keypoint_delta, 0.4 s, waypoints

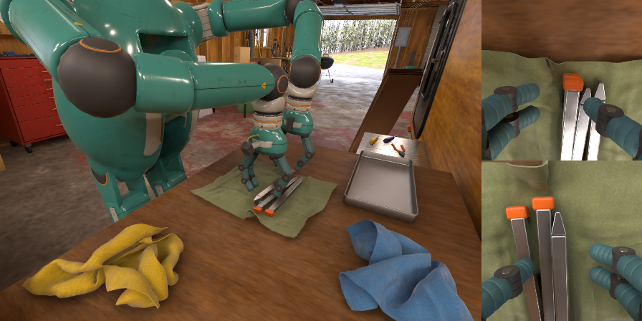R 66 302 523, 3 100 -2, -82 3 57, 49, tips 0 -33 145, 12 32 147, -12 32 146. L 139 289 636, -5 100 2, 82 5 -58, 39, tips 0 28 145, 12 -28 147, -12 -27 147. Base. Camera 1138, 1 41 91, 100 -3 0

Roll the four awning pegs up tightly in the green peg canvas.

R512501523504500498497501503t500500500i500500500m500500500 L520507526473506517467487519t500499500i500500500m500500500 B499500500
